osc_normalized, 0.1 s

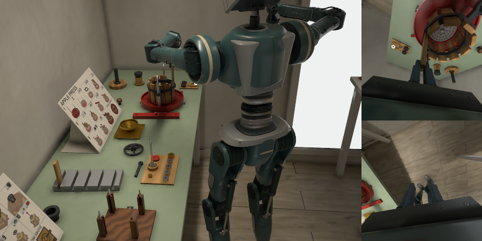R 422 -378 330, 0 -1 -100, -59 -81 1, 34. L 682 89 228, 45 -10 -89, 20 98 -1, 9. Base. Camera -1088 759 973, 80 -32 -51, -39 -92 -4

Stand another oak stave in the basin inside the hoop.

[0.000, 0.000, 0.000, 0.000, 0.000, 0.000, 0.38, 0.000, 0.000, -0.069, 0.000, 0.000, 0.000, 1.00, 0.000, 0.000, 0.000]
